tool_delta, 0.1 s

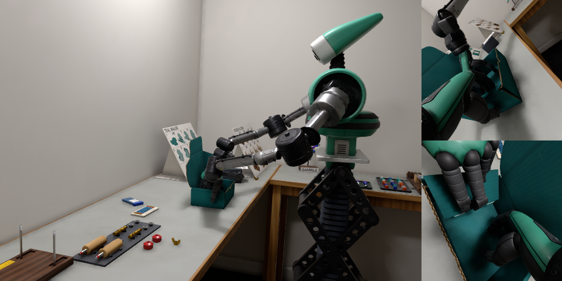R 36 467 1697, 26 96 13, -91 29 -28, 41, tips 15 18 124, 23 73 125, 6 76 125, -10 40 66, -21 39 60. L 33 443 1572, -10 94 32, -15 30 -94, 44, tips 15 -24 124, 24 -83 126, 6 -82 125, -10 -40 63, -21 -39 57. Base. Camera 1292, 1 14 99, 100 -5 0

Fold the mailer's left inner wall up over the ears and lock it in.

R500499519505499500512t500500500i503524500l500500500 L498503502494500501484t500497500i499505499m500501500r500500500l500500500 B500500500
